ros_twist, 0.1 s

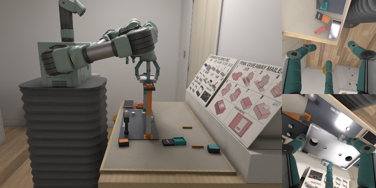R 434 -12 272, 0 1 -100, -1 100 1, 103, tips 0 -72 146, 46 28 146, -45 28 146. L 355 360 323, 0 0 -100, -74 -67 0, 76, tips 0 64 149, 40 -23 147, -24 -14 146. Base. Camera 391 -1045 455, 1 97 -25, 100 -1 1

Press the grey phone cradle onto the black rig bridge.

right_twist: {linear: {x: 0.000, y: 0.000, z: 0.000}, angular: {x: 0.00, y: 0.00, z: 0.00}}
right_gripper: {position: 0.089}
right_thumb: {thumb_x: 0.000, thumb_y: 0.000, thumb_z: 0.000}
right_index: {index_x: 0.000, index_y: 0.000, index_z: 0.000}
right_middle: {middle_x: 0.000, middle_y: 0.000, middle_z: 0.000}
left_twist: {linear: {x: 0.000, y: 0.000, z: 0.000}, angular: {x: 0.00, y: 0.00, z: 0.00}}
left_gripper: {position: 0.080}
left_thumb: {thumb_x: 0.000, thumb_y: 0.020, thumb_z: 0.000}
left_index: {index_x: 0.000, index_y: 0.000, index_z: 0.000}
left_middle: {middle_x: 0.000, middle_y: 0.000, middle_z: 0.000}
cmd_vel: {linear: {x: 0.000, y: 0.000}, angular: {z: 0.00}}
